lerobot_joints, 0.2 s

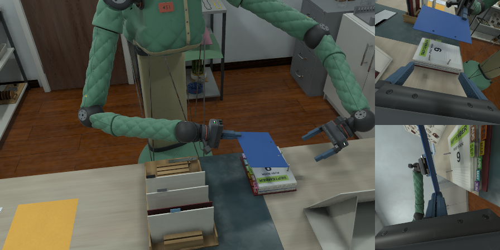R joints 19 28 -38 107 87 -37 34, 705 39 160, 30 94 -18, -1 -19 -98, 1. L joints 58 44 -71 66 129 -79 82, 856 283 127, -23 -81 -54, -96 27 0, 110. Torso joints 779. Base. Camera 1575 -504 1012, -74 28 -62, 38 92 -3
{"right_j1.pos": 18.6, "right_j2.pos": 27.7, "right_j3.pos": -38.0, "right_j4.pos": 106.5, "right_j5.pos": 87.3, "right_j6.pos": -37.4, "right_j7.pos": 33.9, "right_grip.pos": 1, "left_j1.pos": 57.9, "left_j2.pos": 43.6, "left_j3.pos": -70.6, "left_j4.pos": 66.2, "left_j5.pos": 128.9, "left_j6.pos": -78.8, "left_j7.pos": 82.1, "left_grip.pos": 100, "t1.pos": 778.9, "forward.pos": 0.0, "left.pos": 0.0, "turn_left.pos": 0.0}

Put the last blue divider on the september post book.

{"right_j1.pos": 16.6, "right_j2.pos": 24.6, "right_j3.pos": -38.8, "right_j4.pos": 103.9, "right_j5.pos": 86.5, "right_j6.pos": -34.0, "right_j7.pos": 32.3, "right_grip.pos": 0, "left_j1.pos": 57.9, "left_j2.pos": 43.5, "left_j3.pos": -70.6, "left_j4.pos": 66.1, "left_j5.pos": 128.9, "left_j6.pos": -78.7, "left_j7.pos": 82.1, "left_grip.pos": 100, "t1.pos": 779.4, "forward.pos": 0.0, "left.pos": 0.0, "turn_left.pos": 0.0}
